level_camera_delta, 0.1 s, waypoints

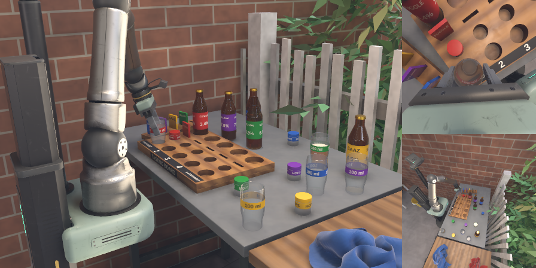R -170 442 1404, 34 94 0, 0 0 -100, 66. Base. Camera 522, -1 32 95, 100 3 0

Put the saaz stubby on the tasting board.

R500500500500499500500
